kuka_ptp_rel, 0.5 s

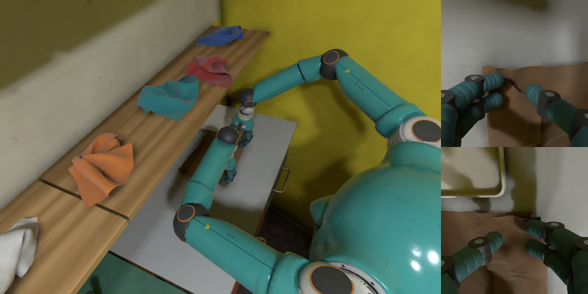R joints 113 53 -116 78 110 -49 -156, 617 -207 858, 19 7 -98, -94 -28 -20, 22, tips 0 -20 146, 12 19 147, -12 19 147. L joints 91 27 -66 81 -115 89 88, 545 -8 861, 21 2 -98, 93 29 21, 22, tips 0 20 145, 12 -19 146, -12 -19 147. Torso joints 448. Base. Camera 84 419 1659, 51 -49 -71, -74 -66 -7

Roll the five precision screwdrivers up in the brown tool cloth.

R: PTP_REL {A1 11.46, A2 6.94, A3 0.64, A4 7.32, A5 -1.78, A6 -4.30, A7 3.25}
R: GRIP(22.7)
L: PTP_REL {A1 7.67, A2 3.43, A3 4.22, A4 6.15, A5 1.83, A6 6.68, A7 2.92}
L: GRIP(22.2)
SET_torso({t1 -38.0})
